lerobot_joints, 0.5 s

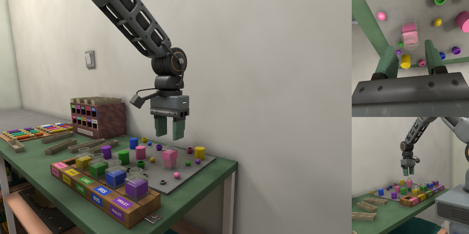R joints 8 36 93 0 51 -9, 550 -71 110, -1 0 -100, -2 100 0, 49. Torso joints 509. Base. Camera 143 -418 250, 77 61 -18, 62 -78 -1
{"j1.pos": 8.3, "j2.pos": 36.2, "j3.pos": 93.3, "j4.pos": 0.2, "j5.pos": 50.8, "j6.pos": -9.3, "grip.pos": 52, "t1.pos": 509.1, "forward.pos": 0.0, "left.pos": 0.0, "turn_left.pos": 0.0}

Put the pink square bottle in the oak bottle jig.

{"j1.pos": 8.2, "j2.pos": 38.7, "j3.pos": 94.3, "j4.pos": 0.1, "j5.pos": 47.2, "j6.pos": -9.1, "grip.pos": 52, "t1.pos": 509.1, "forward.pos": 0.0, "left.pos": 0.0, "turn_left.pos": 0.0}
